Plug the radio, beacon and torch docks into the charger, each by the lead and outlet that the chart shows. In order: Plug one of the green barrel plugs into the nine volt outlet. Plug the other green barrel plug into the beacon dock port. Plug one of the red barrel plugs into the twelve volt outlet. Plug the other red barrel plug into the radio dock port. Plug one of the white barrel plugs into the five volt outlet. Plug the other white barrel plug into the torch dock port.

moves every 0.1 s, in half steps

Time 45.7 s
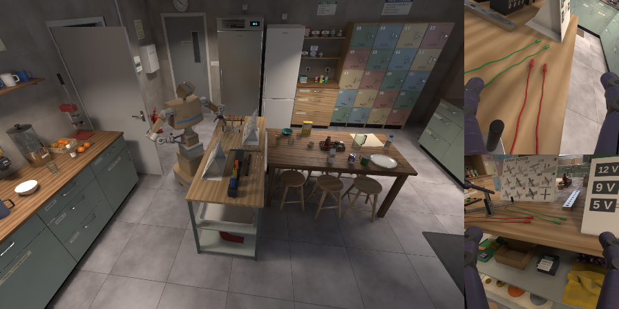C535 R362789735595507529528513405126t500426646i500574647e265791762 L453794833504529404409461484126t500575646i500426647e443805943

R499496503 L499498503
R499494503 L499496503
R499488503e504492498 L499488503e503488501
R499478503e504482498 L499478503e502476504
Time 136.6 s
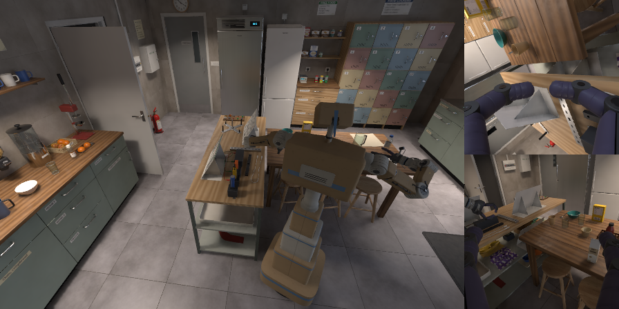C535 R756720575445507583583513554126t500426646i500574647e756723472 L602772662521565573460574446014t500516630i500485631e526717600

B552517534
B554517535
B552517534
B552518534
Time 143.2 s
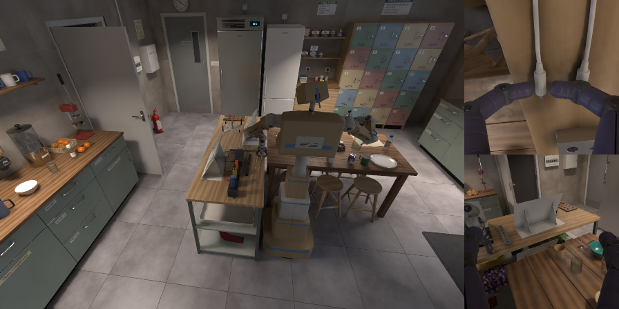C535 R728720709417507555555513582126t500426646i500574647e767723619 L566828703502599512403500522014t500516630i500485631e528733661

L498512498
L497510497
hold
Lt500501501i500499501
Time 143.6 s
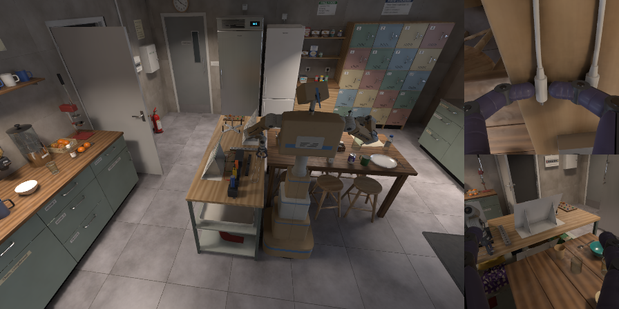C535 R728720709417507555555513582126t500426646i500574647e767723619 L567830703502599512403499523013t500515629i500485630e529734661

hold
hold
Lt500496501i500504501
hold
hold
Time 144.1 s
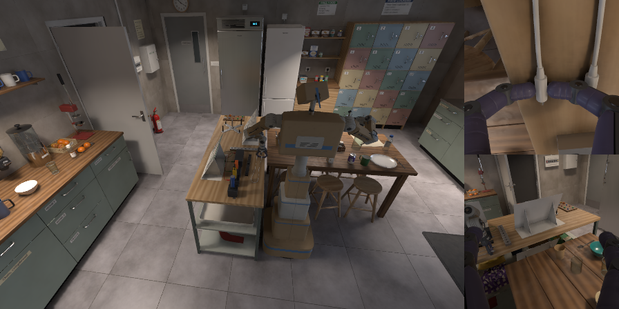C535 R728720709417507555555513582126t500426646i500574647e767723619 L567830703502599512403500522009t500513629i500487630e529734661

Lt500501500i500501500
Lt500495496i500511494
Lt500488492i500520487
L497498497t500485491i500523484
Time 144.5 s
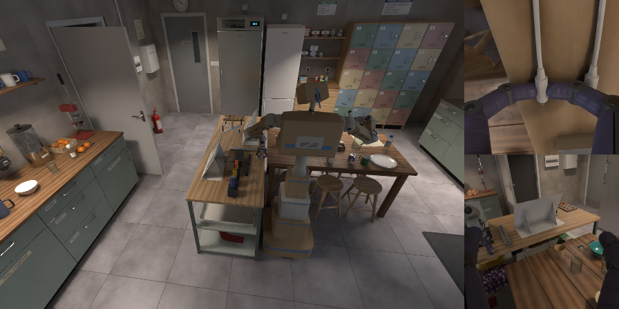C535 R728720709417507555555513582126t500426646i500574647e767723619 L567830703503599512403500522006t500512628i500489628e529734661

L498492498i500521486
L497482497t500485491i500522485
L494470499i500523485
L488462497498504500500
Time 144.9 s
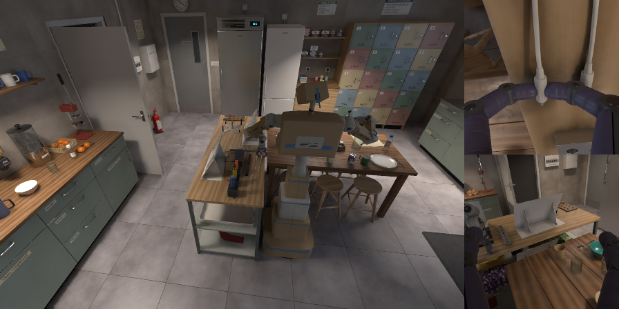C535 R728720709417507555555513582126t500426646i500574647e767723619 L566828703502599512403499522005t500510628i500489629e527732661

L474454496496508499500
L458450495496512499500
L438448495494518501500
L422450493492526500500
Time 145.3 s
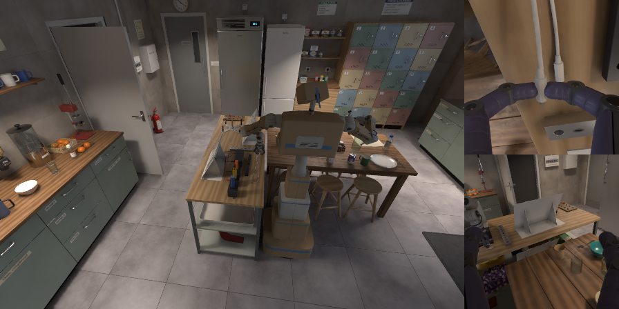C535 R728720709417507555555513582126t500426646i500574647e767723619 L558818702503600509405500531005t500510628i500489629e520726661

L408454492492534498500
L398460490494538499500
L392464489495544497500
L392470487495546495500
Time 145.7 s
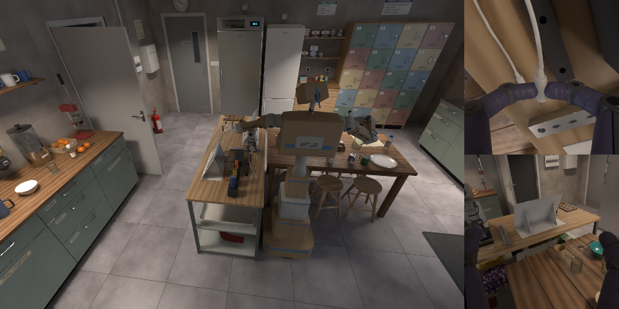C535 R728720709417507555555513582126t500426646i500574647e767723619 L538810700506600504416503555005t500510628i500489629e510715657

L388472486497550495500
L389476484499554496500
L390482480500558498500
L394490477502560498500
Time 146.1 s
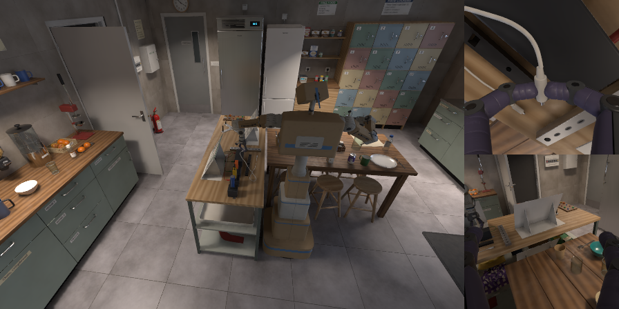C535 R728720709417507555555513582126t500426646i500574647e767723619 L519806698510600500438506578005t500510628i500489629e504707652

L396500471504562499500
L404510469504562499500
L415526465506564499500
L430540466506560499500
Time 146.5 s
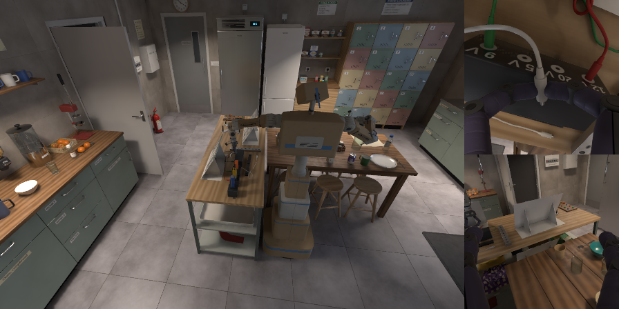C535 R728720709417507555555513582126t500426646i500574647e767723619 L496808691511599498482504598005t500510628i500489629e503706652

L451550473506550499500
L468550479506538501500
L485544486504524501500
L494534490502514500500
